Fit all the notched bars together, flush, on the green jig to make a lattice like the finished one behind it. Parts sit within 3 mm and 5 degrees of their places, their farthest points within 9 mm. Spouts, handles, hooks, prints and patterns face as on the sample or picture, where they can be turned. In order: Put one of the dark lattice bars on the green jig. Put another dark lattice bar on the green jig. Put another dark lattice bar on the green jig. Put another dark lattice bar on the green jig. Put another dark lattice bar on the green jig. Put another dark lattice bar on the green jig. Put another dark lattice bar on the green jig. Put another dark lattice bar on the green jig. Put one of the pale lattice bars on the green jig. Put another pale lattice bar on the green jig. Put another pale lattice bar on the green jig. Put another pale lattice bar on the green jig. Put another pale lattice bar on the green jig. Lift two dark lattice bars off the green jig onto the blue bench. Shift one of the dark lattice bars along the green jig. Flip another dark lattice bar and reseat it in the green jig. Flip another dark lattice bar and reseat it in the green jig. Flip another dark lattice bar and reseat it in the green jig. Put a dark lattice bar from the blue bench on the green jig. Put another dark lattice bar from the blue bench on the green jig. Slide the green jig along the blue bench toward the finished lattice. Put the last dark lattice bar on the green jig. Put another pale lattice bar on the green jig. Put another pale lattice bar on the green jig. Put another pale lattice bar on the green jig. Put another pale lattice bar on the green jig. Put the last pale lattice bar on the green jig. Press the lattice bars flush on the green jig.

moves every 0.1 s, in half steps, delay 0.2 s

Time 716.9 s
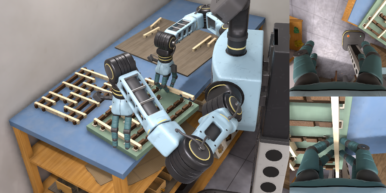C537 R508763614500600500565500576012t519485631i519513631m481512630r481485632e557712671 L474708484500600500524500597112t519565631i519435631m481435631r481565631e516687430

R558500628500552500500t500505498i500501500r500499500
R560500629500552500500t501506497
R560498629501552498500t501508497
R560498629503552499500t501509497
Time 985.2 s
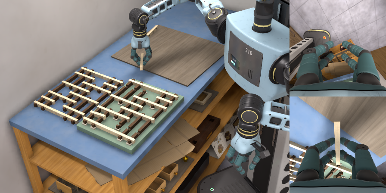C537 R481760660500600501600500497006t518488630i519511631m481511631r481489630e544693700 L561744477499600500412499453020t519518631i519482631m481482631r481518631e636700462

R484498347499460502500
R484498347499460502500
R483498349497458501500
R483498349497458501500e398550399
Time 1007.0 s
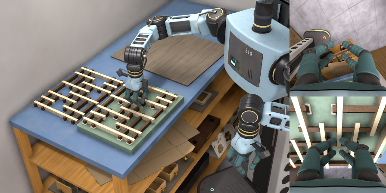C537 R476763587498600502556499583004t518490631i519511631m481511631r481488631e501718658 L561744477499600500412499453020t519518631i519482631m481482631r481518631e636700462

R510508459i500496500m500496500r500504500
R505516477t500501500i500498500m500499500
R504522491t500504499i500494498m500494498r500505498
R501522498t500504498m500494497
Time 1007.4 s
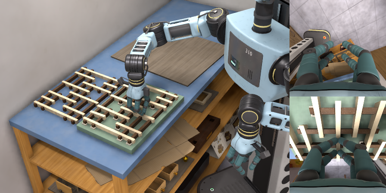C537 R478763575500600501557499582000t518494631i519508631m481506631r481492631e498719647 L561744477499600500412499453020t519518631i519482631m481482631r481518631e636700462

R502520501r500505497
Rr500505498
Ri500495498m500495498
R500508500r500505498
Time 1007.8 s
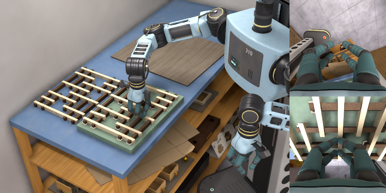C537 R479765573500600500557500582000t518494631i519507631m481505631r481493631e498720646 L562743477499600500412499453020t519518631i519482631m481482631r481518631e636700462

R500498500i500496499
R500488500498502499500t500503499m500496499
R499482502
R501480503
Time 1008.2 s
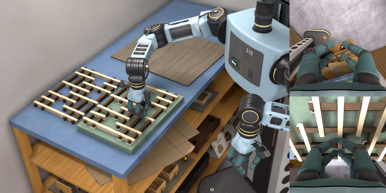C537 R479765573500600501557500582000t518494631i519507631m481505630r481492631e498720646 L561744477499600500412499453020t519518631i519482631m481482631r481518631e636700462

Ri500496498r500504498
hold
hold
Rm500496498
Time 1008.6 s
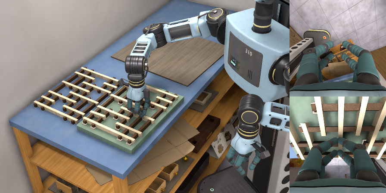C537 R478763573500600500558500582000t518494631i519507631m481505631r481493631e498719646 L561744477499600500412499453020t519518631i519482631m481482631r481518631e636700462

Rt500502499
hold
R493498503
R481498507
R461498513
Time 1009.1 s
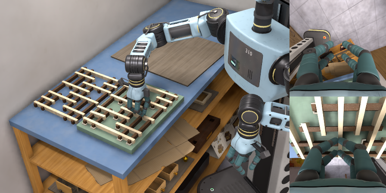C537 R478763573500600500558500582000t518494631i519507631m481505631r481492631e498719646 L561744477499600500412499453020t519518631i519482631m481482631r481518631e636700462

R440498519
R416498524
R399498528
R395498530
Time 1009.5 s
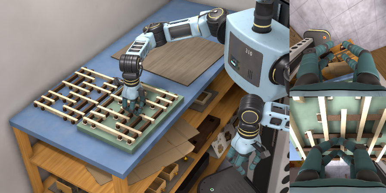C537 R472763575500600500558500582000t518494631i519507631m481505631r481492631e498719646 L561744477499600500412499453020t519518631i519482631m481482631r481518631e636700462

R401500529501498503500
R416500527
R432502521i500497498m500497498
R451504516
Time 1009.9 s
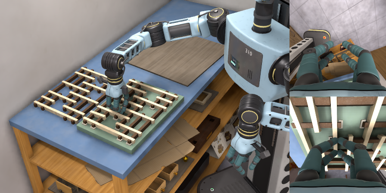C537 R456763579501600500557500582000t518494631i519507631m481505631r481492631e497716643 L561744477499600500412499453020t519518631i519482631m481482631r481518631e636700462

R466508512r500503498
R481516507
R492520505
R498522503500502500500
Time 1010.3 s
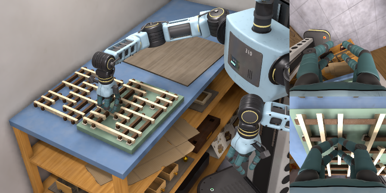C537 R448764581500600500557500582000t518494631i519508630m481506630r481493630e496715640 L561744477499600500412499453020t519518631i519482631m481482631r481518631e636700462

R501518503
R501516503
Rt500505497i500491496m500491496r500509496
R501506503t500514492i500478487m500479487r500522487
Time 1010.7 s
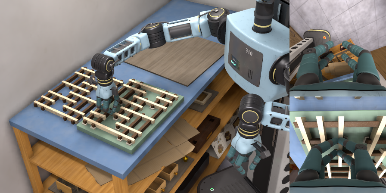C537 R447765581500600500558500582000t518495631i519507630m481505630r481492630e496716640 L562744477499600500412499453020t519518631i519482631m481482631r481518631e636700462

R501498503t500521486i500468477m500469477r500532477
R499486502t500516491i500475484m500476484r500525484
R502478501t500509495i500484491m500485491r500516491
R503478502t500502499i500494497m500494497r500506497
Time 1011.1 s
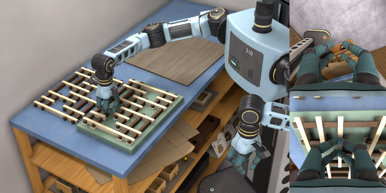C537 R447766582500600500558500582000t518496629i519506629m481504629r481494629e496716640 L561744477499600500412499453020t519518631i519482631m481482631r481518631e636700462

Rt500497501i500501500m500501500r500499500
hold
hold
Rt500497501i500504501m500503501r500497501
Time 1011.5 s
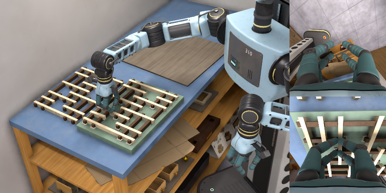C537 R447763581500600500558500582000t518494630i519507629m481506629r481492630e496715640 L561744477499600500412499453020t519518631i519482631m481482631r481518631e636700462

Rt500498501
Rt500499501i500502501
R506498509t500501500m500501501r500500501
R511498519t500502500m500500501
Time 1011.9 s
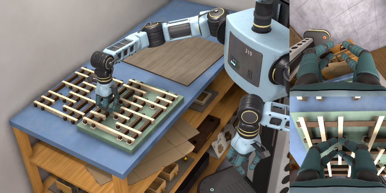C537 R447763581500600500558500582003t518491631i519510630m481508630r481490630e496715640 L561744477499600500412499453020t519518631i519482631m481482631r481518631e636700462

R520500539t500503500i500498501m500499501r500502501
R530500557t500498500i500503500m500503500r500503500
R538500574500498500500i500503500m500502500r500504500
R542498579t500506497i500491496m500490495r500509495
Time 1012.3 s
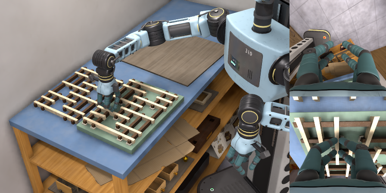C537 R449763585500600500558500582000t518493631i519510631m481508631r481490631e497715643 L561744477499600500412499453020t519518631i519482631m481482631r481518631e636700462

R540500575t500517492i500476488m500476487r500522487
R534502565t500524486i500466478m500466477r500531477
R526506548t500518489i500472482m500471480r500527481
R517510532t500511494i500481489m500480488r500518488
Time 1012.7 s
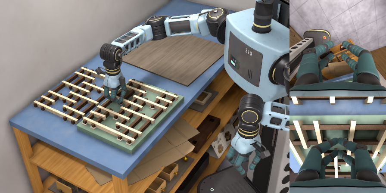C537 R455763596499600500557500582000t518496629i519507629m481506630r481495630e500716656 L561744477499600500412499453020t519518631i519482631m481482631r481518631e636700462

R510514518t500505497i500490495m500489494r500509494
R506518509t500498500i500501499m500499499r500499499
R503518502500502500500t500497501i500502500m500501500r500498500
R502518501
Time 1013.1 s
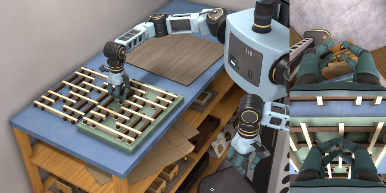C537 R458765601500600500557500582000t518495629i519507629m481505629r481494629e502716663 L561744477499600500412499453020t519518631i519482631m481482631r481518631e636700462

R502514501t500499500
Rt500508496i500488494m500488494r500513493
R502504501t500517489i500477485m500477484r500525483
R500494500t500520487i500472480m500473479r500530477
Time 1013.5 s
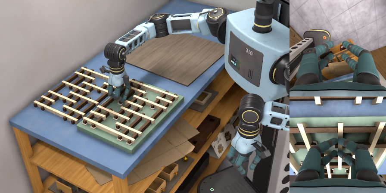C537 R458766601500600500558500582000t518493630i519507628m481505628r481492630e503716663 L562744477499600500412499453020t519518631i519482631m481482631r481518631e636700462

R500482500t500514492i500480488m500481487r500522486
R500476500t500507497i500489494m500490494r500513493
R503476502t501500500i500499499m500499499r500503498
Rt500496502i500505502m500505502r500497501
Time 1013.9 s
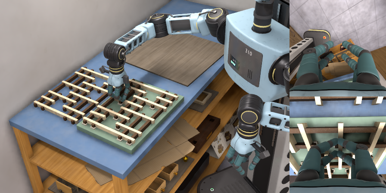C537 R458765601500600500558500582000t518496628i519506627m481504627r481494628e503716663 L561744477499600500412499453020t519518631i519482631m481482631r481518631e636700462

Rt500496501r500497501
hold
Rt500508496i500489494m500488494r500512494
Rt500518490i500475485m500475484r500525484
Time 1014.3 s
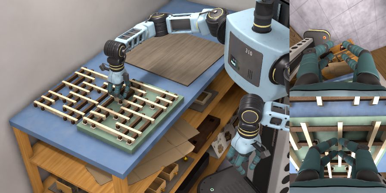C537 R458763601500600500558500582001t519492630i519509629m481508629r481491629e503715663 L561744477499600500412499453020t519518631i519482631m481482631r481518631e636700462

Rt500522488i500470480m500471479r500530479
R502500501t500516490i500476484m500476483r500524483
Rt500510495i500485492m500485491r500516491
Rt500503499i500494498m500494497r500506497
Rt500496502i500504502m500503502r500497502
Rt500496502i500505502m500504502r500496502
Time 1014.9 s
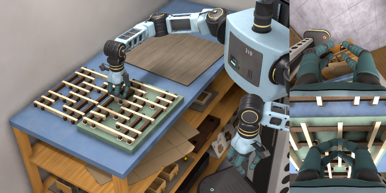C537 R458763601500600500558500582000t518495628i519506627m481505627r481494627e503715663 L561744477499600500412499453020t519518631i519482631m481482631r481518631e636700462

Rr500496501
Rt500503499i500496498m500496498r500503498
Rt500514493i500481489m500482489r500519489
Rt500522487i500469479m500470478r500530479
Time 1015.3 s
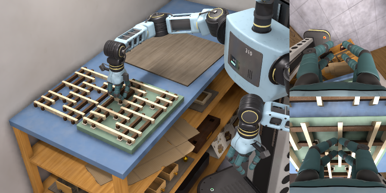C537 R458763601500600500558500582002t518492630i519510629m481508629r481491629e503715663 L561744477499600500412499453020t519518631i519482631m481482631r481518631e636700462

Rt500517490i500475484m500476483r500525483
Rt500510495i500484492m500485491r500516491
Rt500503498i500494497m500494497r500506497
Rt500497502i500504502m500503502r500497502
Rt500496502i500505502m500504502r500496502
Rt500497501
Rt500503498i500496498m500497498r500503498
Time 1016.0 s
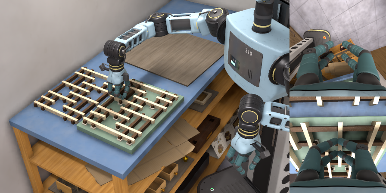C537 R458763601500600500558500582000t518493629i519507628m481506628r481493628e503715663 L561744477499600500412499453020t519518631i519482631m481482631r481518631e636700462

Rt500514492i500481489m500482489r500518489
Rt500522487i500469479m500470479r500530479
Rt500517490i500475483m500476483r500525483
Rt500510495i500484491m500485491r500516491
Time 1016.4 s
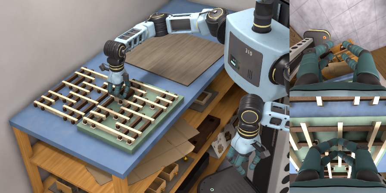C537 R458763601500600500558500582000t518495628i519506627m481505627r481494627e503715663 L561744477499600500412499453020t519518631i519482631m481482631r481518631e636700462

Rt500503499i500494497m500494497r500506497
Rt500497502i500503502m500504502r500497502
R502498501t500496502i500505502m500505502r500495502
R506494502t500490502i500510503m500511503r500490503
R513486501t500481502i500518503m500520503r500481503
R526472500t500476501i500523502m500525502r500476502
R542456498
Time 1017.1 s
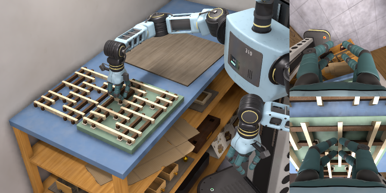C537 R458763601500600500558500582008t518489630i519512630m481512629r481488629e503715663 L561744477499600500412499453020t519518631i519482631m481482631r481518631e636700462

R560438498i500511500m500511500r500489500
R576424496t500497500i500504500m500504500r500496500
R588414497
R593410496t500501500m500499500r500501500
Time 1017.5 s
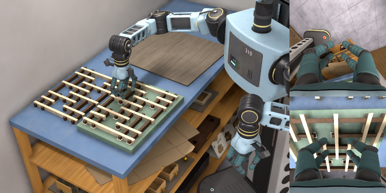C537 R464756601499600500558500582048t518467631i519532631m481532631r481468631e503714665 L561744477499600500412499453020t519518631i519482631m481482631r481518631e636700462

R590412496i500499500e503466514
R585416497e501458510
R572428499t500501500r500501500e500452507
R560440498m500499500e500458507
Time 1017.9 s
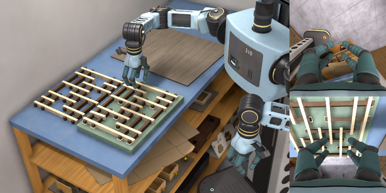C537 R478742600499600500558501582048t518468631i519532631m481532631r481468631e504710668 L561744477499600500412499453020t519518631i519482631m481482631r481518631e636700462

R545454500t500501500i500499500r500501500e499466502
R533466500m500499500r500501500
R521478501m500499500
R512488500
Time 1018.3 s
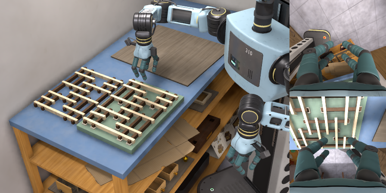C537 R487733600499600500558501582046t518469631i519531631m481532631r481468631e505703670 L561744477499600500412499453020t519518631i519482631m481482631r481518631e636700462

hold
hold
R502498501
hold
hold
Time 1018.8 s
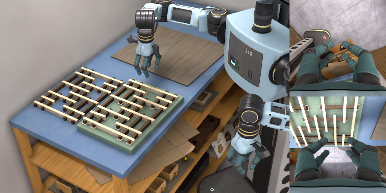C537 R489731599500600500558500582046t518469631i519531631m481531631r481469631e505702670 L561744477499600500412499453020t519518631i519482631m481482631r481518631e636700462

R499504497t500505500i500495500m500495500r500505500
R497512493
R493528486t500505500i500495500r500505500
R487544475t500505500i500495500m500495500r500505500
R480562464500498500500t500505500i500495500m500495500r500505500
R474578455t500505500i500494500m500495500r500505500
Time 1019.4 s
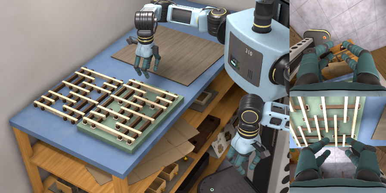C537 R488733598500600500558500582037t518473631i519527631m481527631r481473631e504702669 L561744477499600500412499453020t519518631i519482631m481482631r481518631e636700462

R473594449t500505500i500495500m500495500r500505500
R471602448t500505500i500495500m500495500r500505500
R473600454t500505500i500495500m500495500r500505500
R476590459t500505500i500495500m500495500r500505500
